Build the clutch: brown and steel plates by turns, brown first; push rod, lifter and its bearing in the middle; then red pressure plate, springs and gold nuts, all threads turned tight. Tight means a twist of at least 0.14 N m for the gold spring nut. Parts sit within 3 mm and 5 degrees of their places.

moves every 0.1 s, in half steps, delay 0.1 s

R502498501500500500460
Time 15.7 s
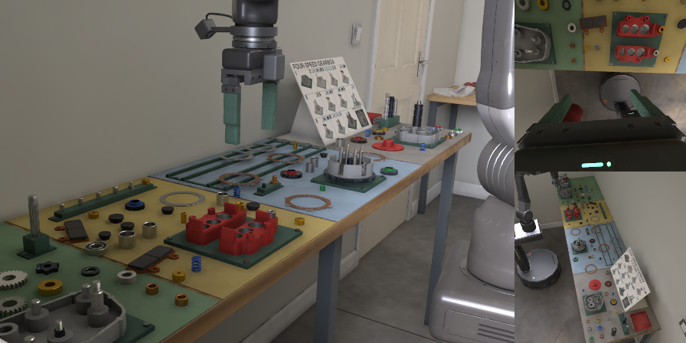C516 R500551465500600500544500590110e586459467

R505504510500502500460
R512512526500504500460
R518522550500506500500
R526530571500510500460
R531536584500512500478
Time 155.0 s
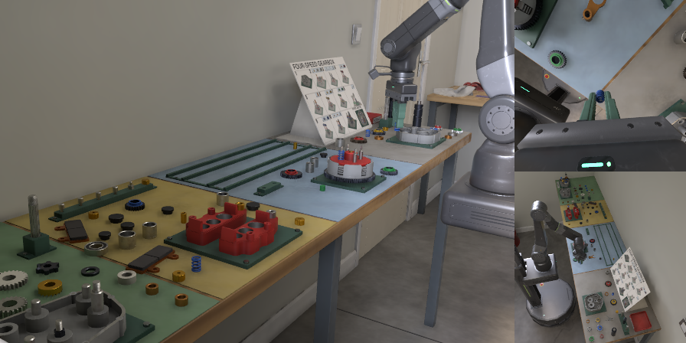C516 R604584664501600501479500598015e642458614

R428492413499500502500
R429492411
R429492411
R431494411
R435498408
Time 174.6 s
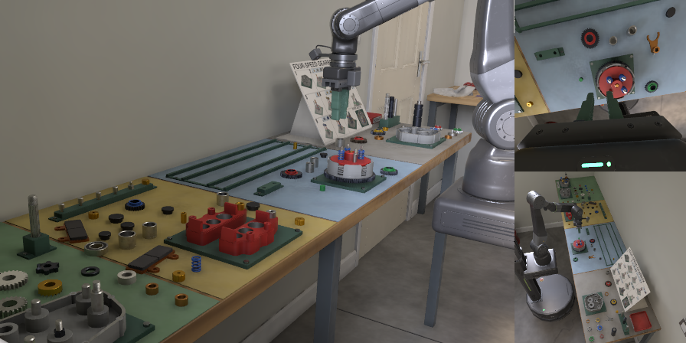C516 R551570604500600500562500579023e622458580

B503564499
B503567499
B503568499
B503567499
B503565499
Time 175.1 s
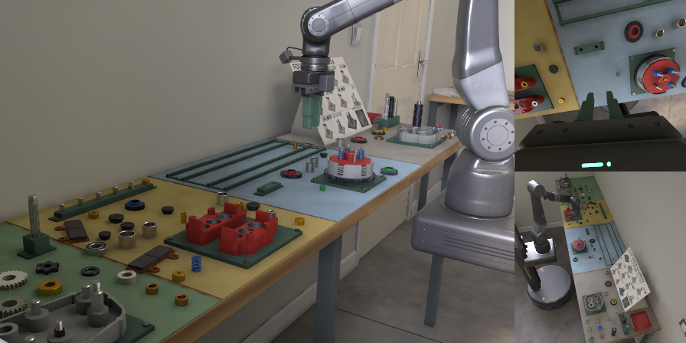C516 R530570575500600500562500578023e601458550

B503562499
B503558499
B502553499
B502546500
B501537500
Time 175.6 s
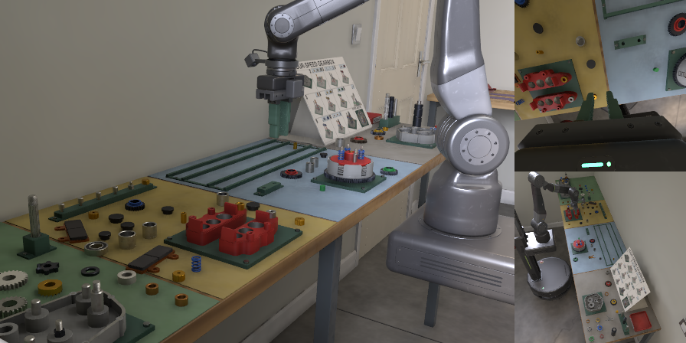C516 R512570549500600500562500578023e583458525

B501528500
B501519500
B501510500
hold
hold
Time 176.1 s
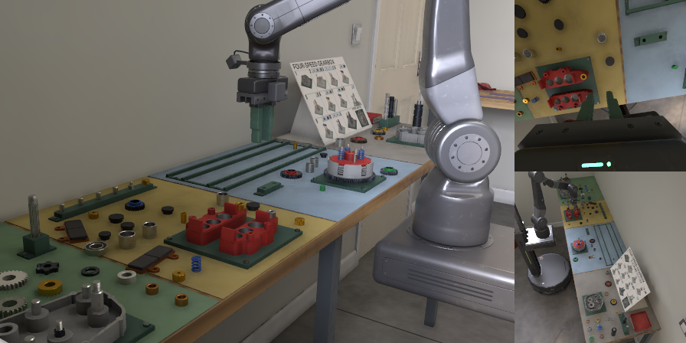C516 R505570540500600500562500578023e578458518

hold
hold
hold
hold
hold
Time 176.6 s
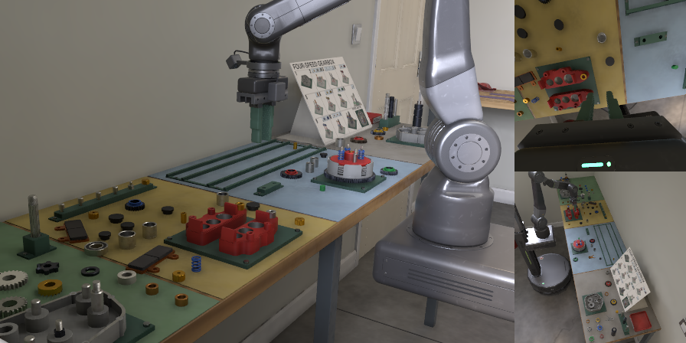C516 R505570540500600500562500578023e578458518

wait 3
R494502484500508500505
R486506463500516500500
R475512439500528500500
R467514422500536500500
R463516410500540500500
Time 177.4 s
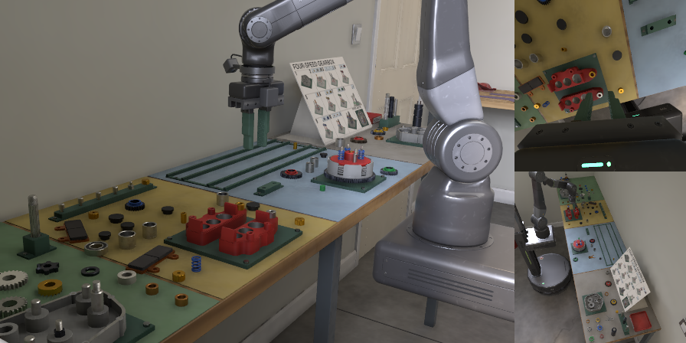C516 R500572528500600501576500565028e574459515

R462516407498542499500
R462516407497544501500
R461516409499544502500
R462518407500544500500
R462518407499544502500
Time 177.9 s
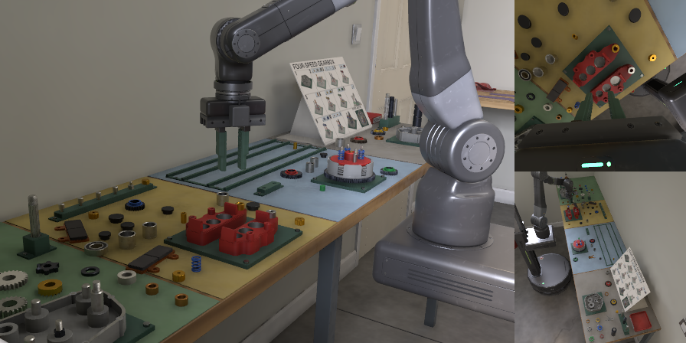C516 R489577502501600501596499529028e563463506

R461516409499544502500
R463518410499542502500
R466534416497538501500
R472552429497534501500
R482572455500522500500
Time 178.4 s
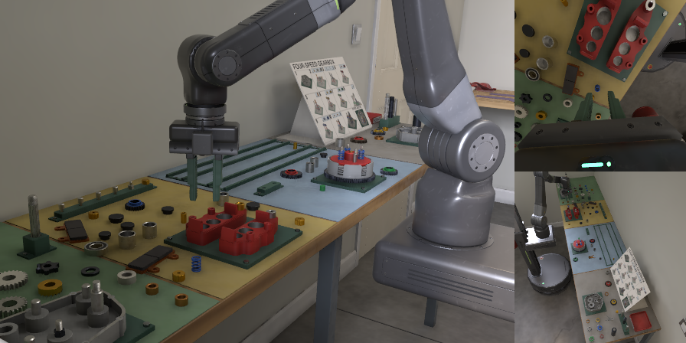C516 R479588477500600500599500489028e551470493

R492584478500510500500
R499572494499504502500
R500548500
R502522501
R503506502
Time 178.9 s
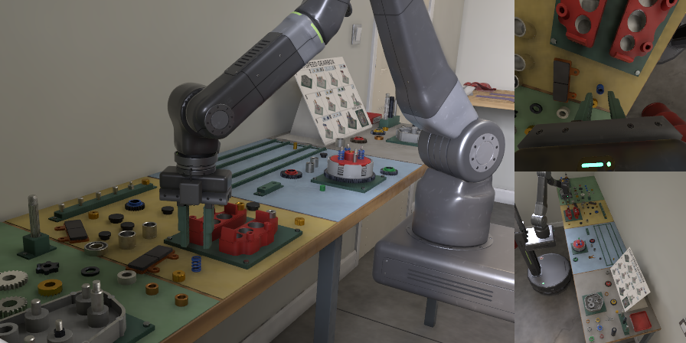C516 R478602475500600500599500486028e542477488

hold
hold
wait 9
R501514503
R501530503
R501534503
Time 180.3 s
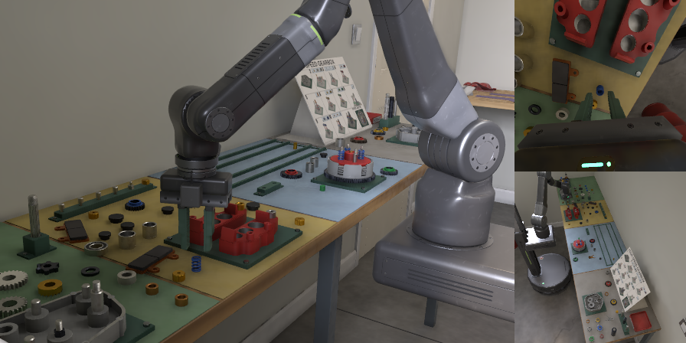C516 R478605475500600500599500486028e540479487

R502528501
R502516501
hold
hold
R502498501500500500472
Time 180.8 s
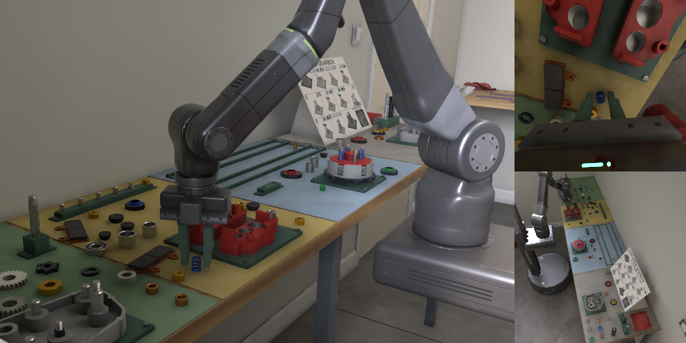C516 R478610475500600500599500486028e538481486

hold
hold
hold
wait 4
R502480501
R502456501
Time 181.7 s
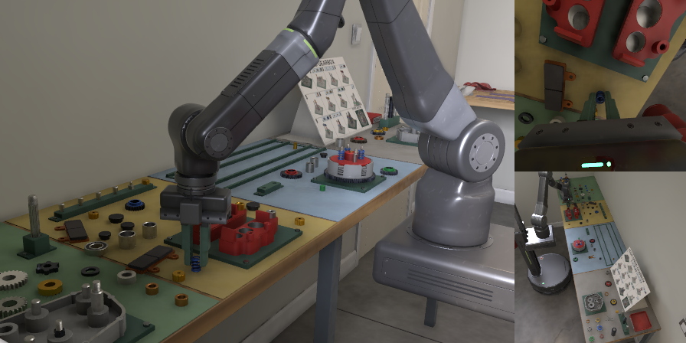C516 R478609475500600500599500486015e538480487

R503426502
R503406502
R510400511
R517408525500498500500
R535442553
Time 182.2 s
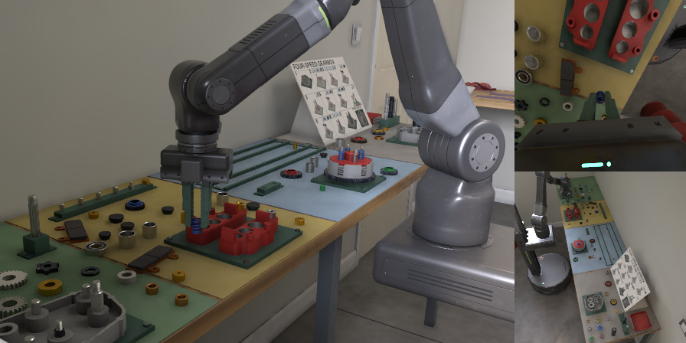C516 R480585478500600500599500487015e552470494

R551476580498496499500
R558494592500494500500
R559498593501494498500
R559500590501496498500
R559500590500496500500
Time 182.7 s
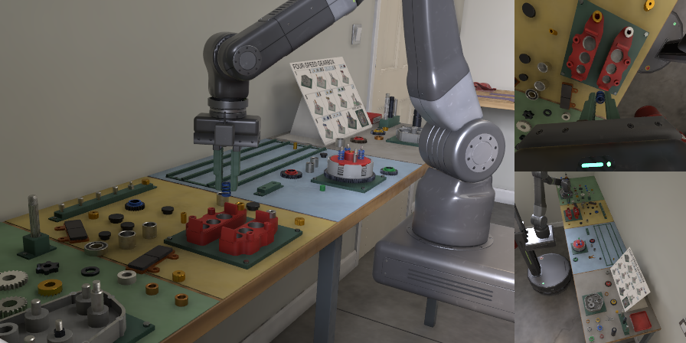C516 R493582499500600499600500491015e564462506

R560498591502494501500
R560498591
R559500590501496498500
R558500592501494498500
R558498592500494500500
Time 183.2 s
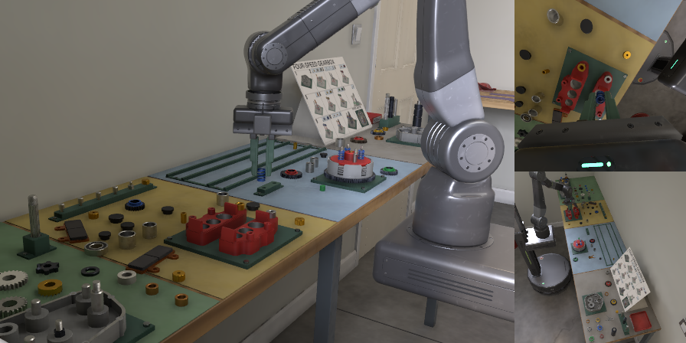C516 R510582526500600499600500496015e575459515

R559498590502496501500
R559498590503496499500
R558500592501494498500
R558500592501494498500
R558500592503496499500
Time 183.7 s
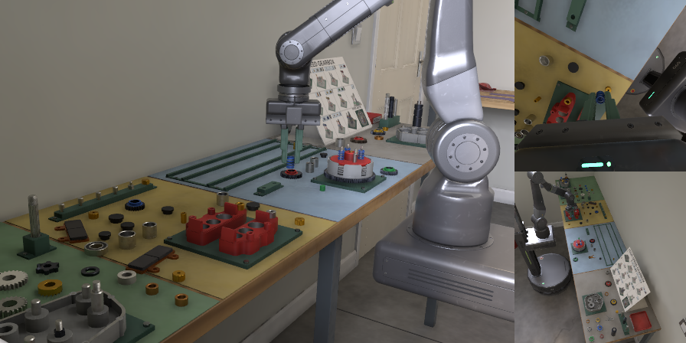C516 R524582549500600499600500500015e582457521

R558498592503496499500
R558498592501494498500
R556498593500494500500
R558500592500496500500
R559500590503496499500
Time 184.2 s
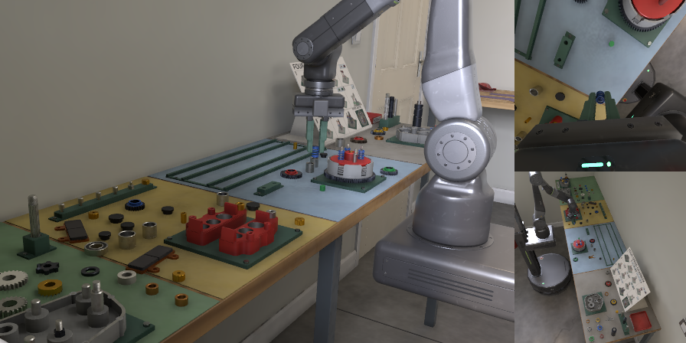C516 R540582574499600499600501505015e584457528

R559500590503494499500
R561500589501494498500
R565502587501496498500
R568504582501496498500
R567504574501494498500
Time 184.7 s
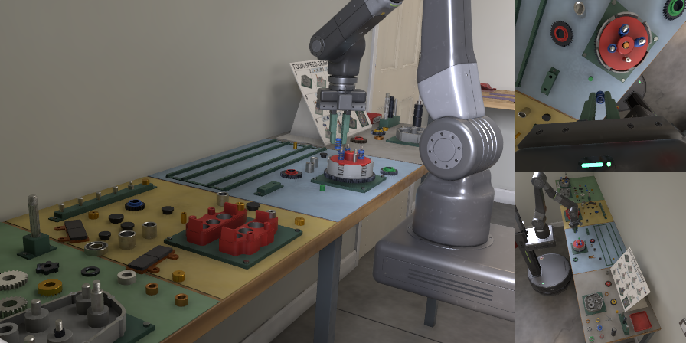C516 R557582598499600499600501510015e584459539

R553504558
R537504538
R519502519503498499500
R506500506
hold
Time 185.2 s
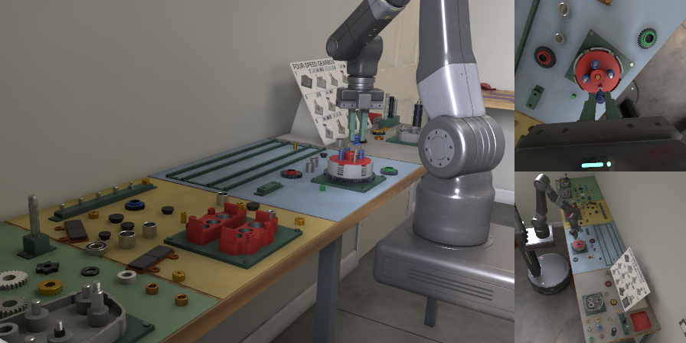C516 R567583609500600500599500513015e585460545

hold
hold
hold
R498500496
hold
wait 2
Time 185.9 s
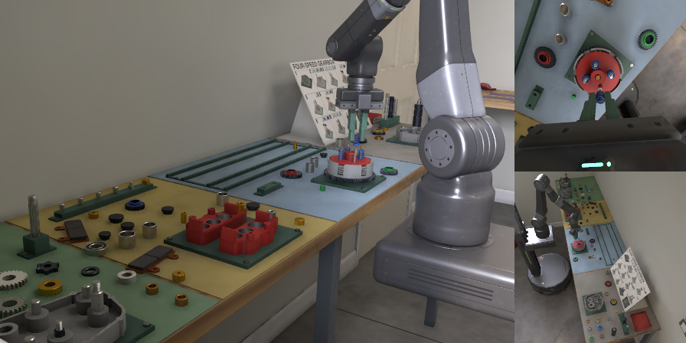C516 R567583609500600500599500513015e584460545

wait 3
R499506497
R499514497
R500518500
R500518500
R501524498
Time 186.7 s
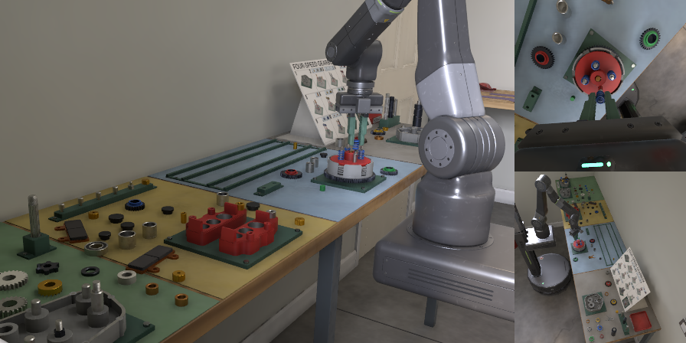C516 R567588609500600500599500513015e583461547

R499530497
R501532498
R501528498
R501516498
hold
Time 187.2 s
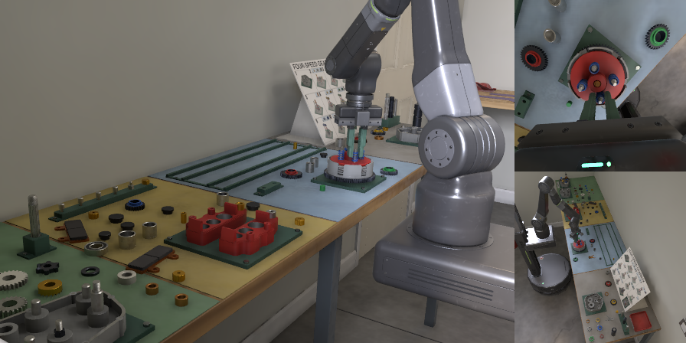C516 R567595609500600500599500513015e580464552

hold
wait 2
R498498499500500500510
R498498499500500500507
hold
R501500498
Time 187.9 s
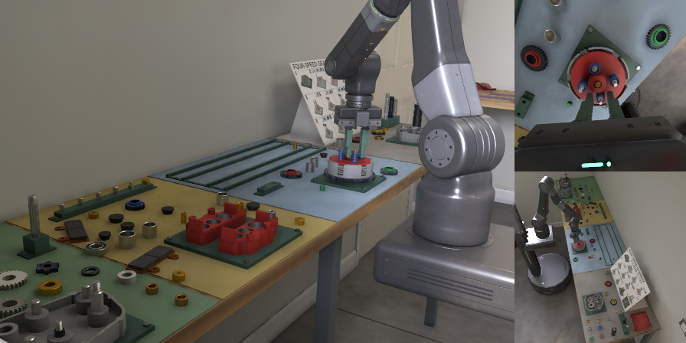C516 R567594609500600500599500513025e580464552

hold
hold
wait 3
R499480497
R497460493500500500508
R482454472500492500500
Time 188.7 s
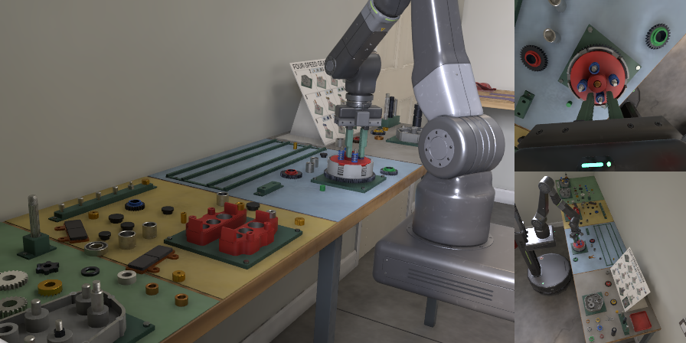C516 R567592609500600500599500513022e582462549

R464462448500482500500
R448480429500474500500
R442496417500470500500
R442506408500470500500
R447508404500470500500
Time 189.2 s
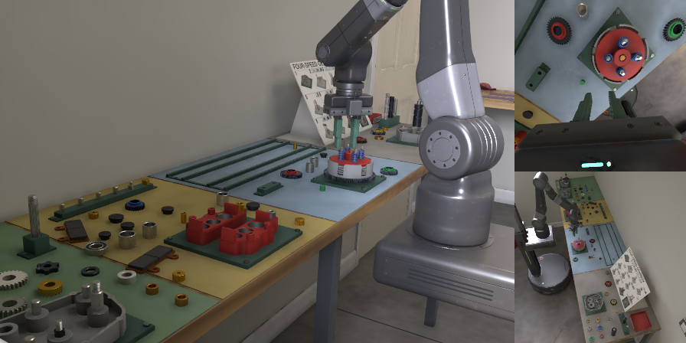C516 R555586592500600500594499533030e583459535

R450506404497468501500
R453506403497468501500
R453506403499468502500
R453506403499468502500
R453508403499470502500
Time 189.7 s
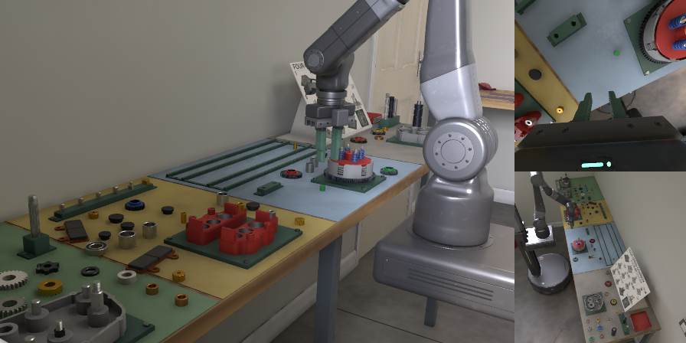C516 R542587566500600500581499559030e584457524

R453508403499470502500
R453506403497468501500
R456510405497470501500
R462534419499474502500
R469558437499480502500
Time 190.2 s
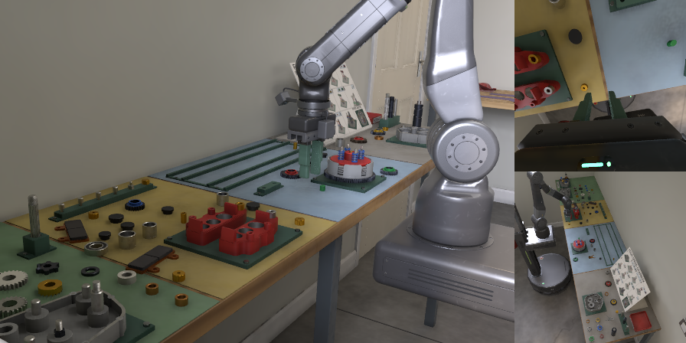C516 R530590540500600500561500580030e578458518

R482562465498488499500
R493548488
R499526497
hold
R502500501
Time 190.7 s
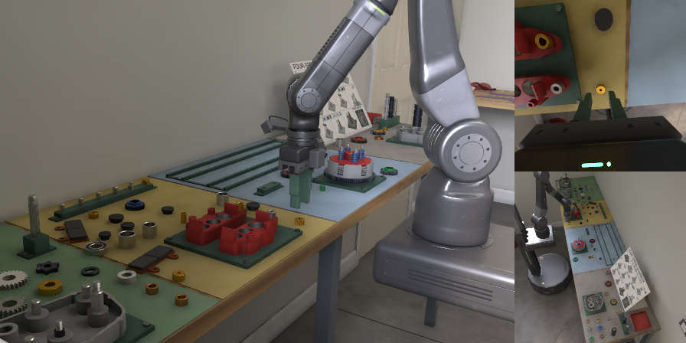C516 R526602533501600500554500584030e565461517

hold
hold
hold
R502500501
R503500502
hold
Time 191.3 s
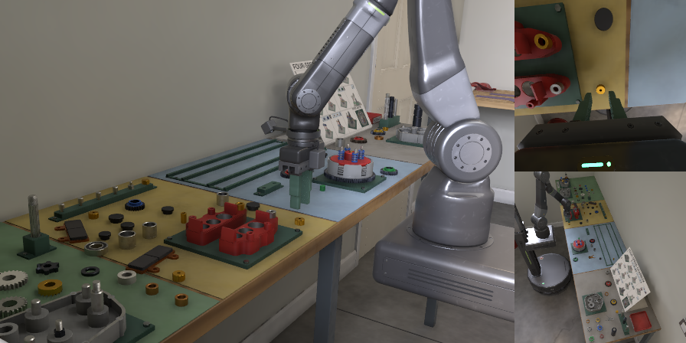C516 R526602534501600500554500584030e565461517

hold
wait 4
R501510498
R501522498501500503500
R500532500
R502534501
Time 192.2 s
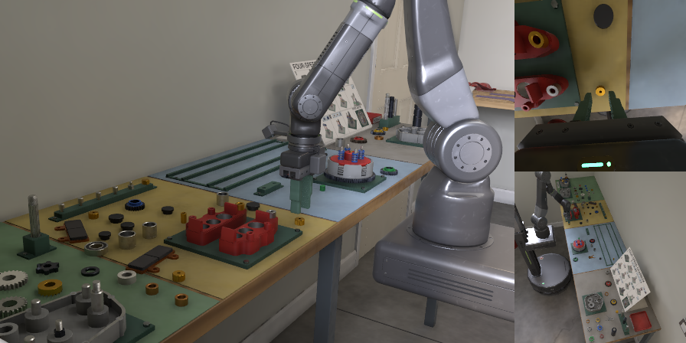C516 R527607533500600500554500584030e560463517

R502530501
R502522501
hold
R503502499
hold
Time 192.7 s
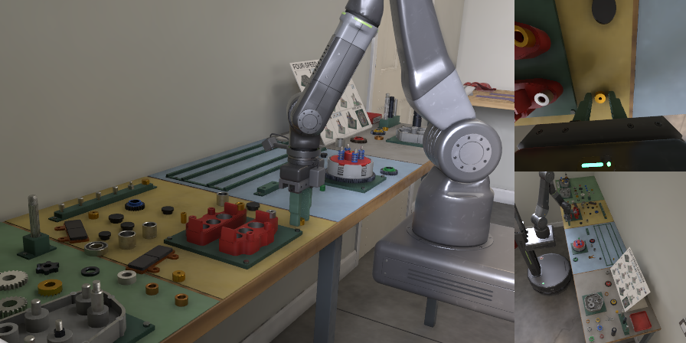C516 R527612534500600500554500584030e554466517

R500500500500500500469
hold
hold
hold
hold
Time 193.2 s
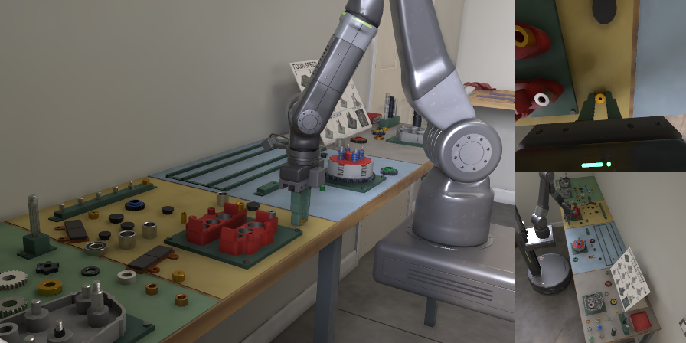C516 R526612533500600500554500584019e554466517

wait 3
R502480501
R502456501
R503428502
R506410509500492500500
R519422536500466500500
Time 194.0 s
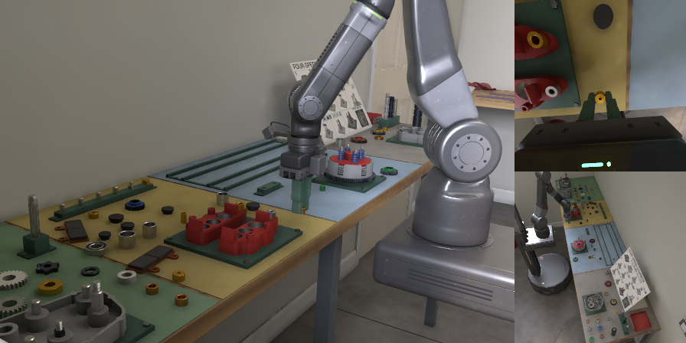C516 R527597534499600500552500585019e572459517

R533448567500440500500
R542470586501424498500
R545482596501414498500
R548488600501412498500
R548488600503412499500
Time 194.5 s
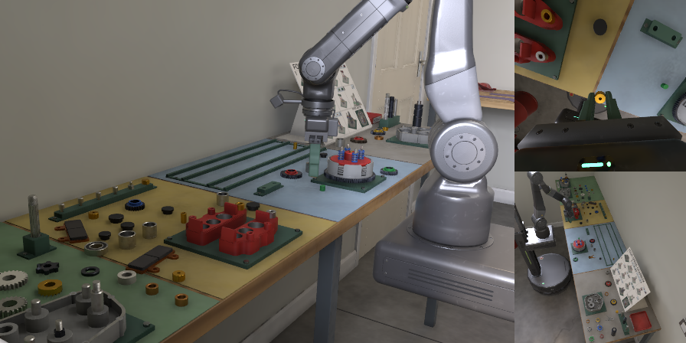C516 R538588557500600499485501599019e583457523

R549488598503410499500
R549488598503410499500
R550490599503412499500
R550490599503412499500
R552492597503410499500
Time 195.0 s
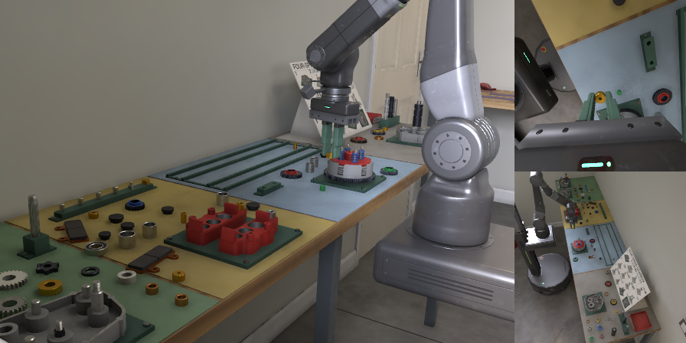C516 R549585581499600499422500562019e584458531

R555496595503410499500
R560502591501412498500
R560506584501418498500
R549508565501434498500
R534506543500454500500
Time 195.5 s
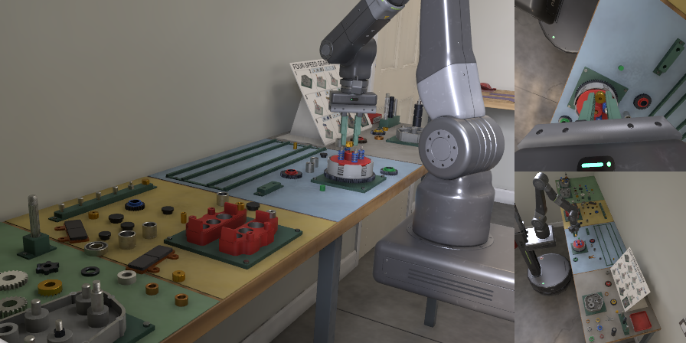C516 R564585605500600499401499487019e584460544

R518504521502476501500
hold
R501500498
hold
hold
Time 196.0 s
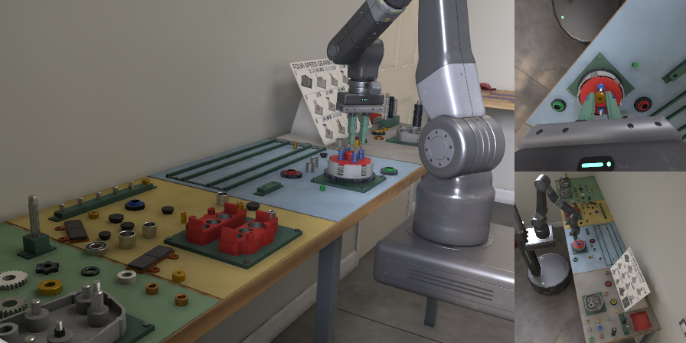C516 R567585609499600500404499472018e584461546

hold
hold
R499498497
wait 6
R498506499499500497500
R498514499
R498514499
R499512497
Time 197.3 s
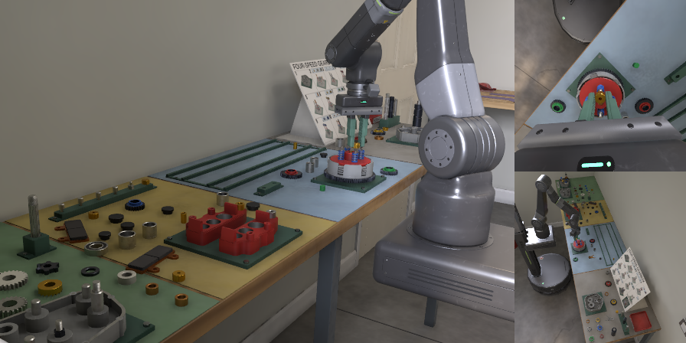C516 R567588609501600500404500472019e583462548

R499512497
R501512498
hold
hold
hold
R498500499501550498500
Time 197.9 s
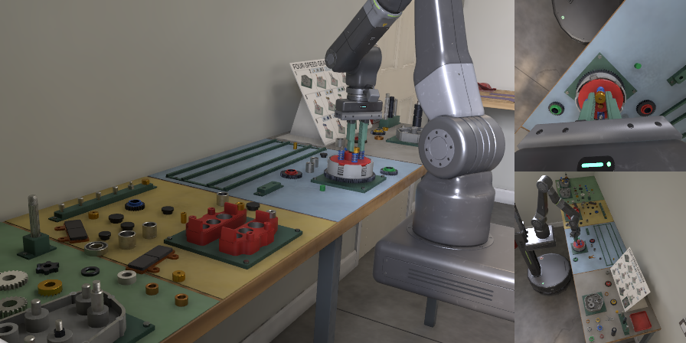C516 R567590609500600500404500472019e582462549

R498500499501600498500
R498500499501616498500
R498500499501618498500
R498500499501620498500
R498500499501620498500
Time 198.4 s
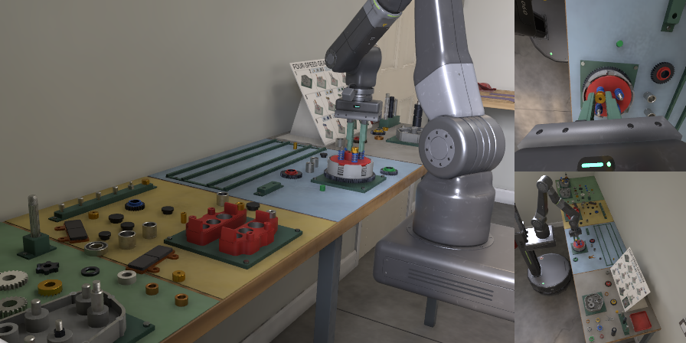C516 R567590609500600500420501560019e582462549

R498500499501618498500
R498500499500618500500
R498500499502620501500
R498500499502620501500
R498500499500618500500
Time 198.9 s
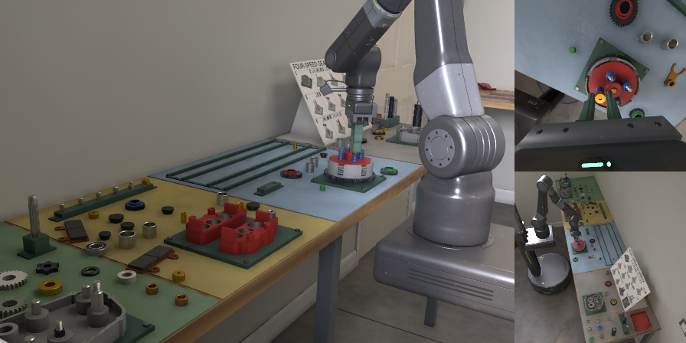C516 R567590609501600500519500598019e582462549

R498500499500618500500
R498500499500618500500
R498500499503618499500
R498500499503618499500
R498500499500618500500
